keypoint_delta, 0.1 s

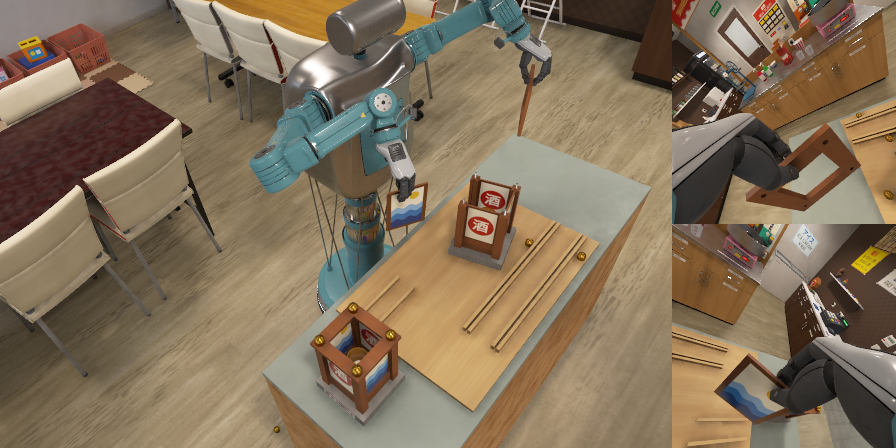R 81 860 900, 0 100 0, 30 0 -96, 0, tips 16 38 124, 21 52 125, 4 53 125. L 497 851 1332, 0 100 0, -95 0 31, 5, tips 15 -35 124, 21 -55 125, 4 -56 125. Base. Camera 2101, -7 73 68, 100 10 0

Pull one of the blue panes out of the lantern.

R499500499501500500501500500t502515495i499489496m501495497 L499499499505501499496501502t502483494i499510496m501507497 B498475488
